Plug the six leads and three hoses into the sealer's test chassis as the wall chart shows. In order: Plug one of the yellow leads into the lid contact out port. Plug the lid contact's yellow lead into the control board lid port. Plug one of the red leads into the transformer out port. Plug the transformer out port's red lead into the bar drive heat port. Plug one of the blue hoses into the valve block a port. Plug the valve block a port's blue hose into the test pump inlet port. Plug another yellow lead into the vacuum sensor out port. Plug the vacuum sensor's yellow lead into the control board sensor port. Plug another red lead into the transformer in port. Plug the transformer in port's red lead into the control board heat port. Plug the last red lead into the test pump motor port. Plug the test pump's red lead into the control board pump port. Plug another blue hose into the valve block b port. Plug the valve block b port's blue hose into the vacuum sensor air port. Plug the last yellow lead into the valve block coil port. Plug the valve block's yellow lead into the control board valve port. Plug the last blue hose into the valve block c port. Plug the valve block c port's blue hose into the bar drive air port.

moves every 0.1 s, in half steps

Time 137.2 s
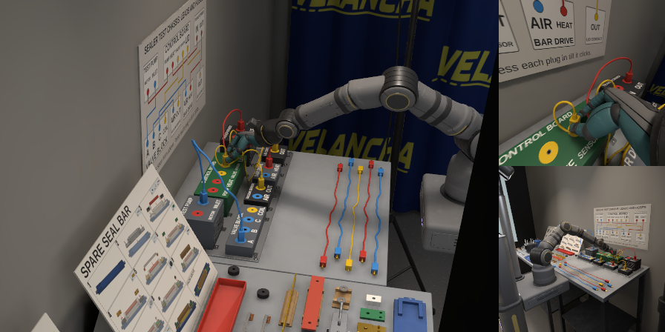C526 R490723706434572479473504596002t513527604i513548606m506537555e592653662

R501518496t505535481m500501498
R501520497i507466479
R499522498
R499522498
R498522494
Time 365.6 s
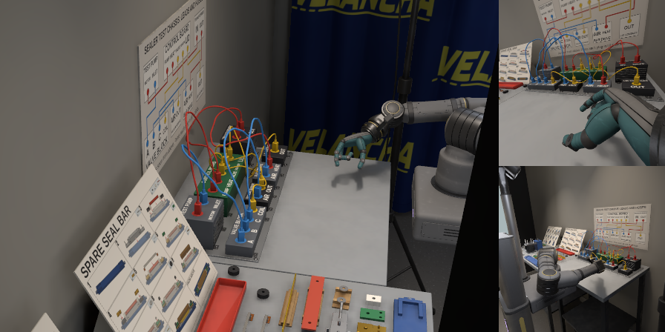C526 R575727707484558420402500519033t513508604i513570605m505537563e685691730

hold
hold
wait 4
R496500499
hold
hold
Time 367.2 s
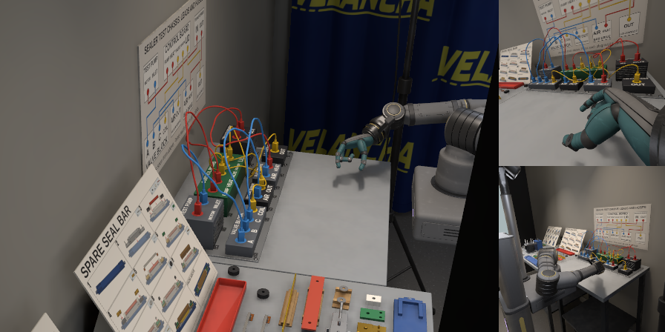C526 R576727706484557420402500519033t513508604i513570605m505537563e685692730

done
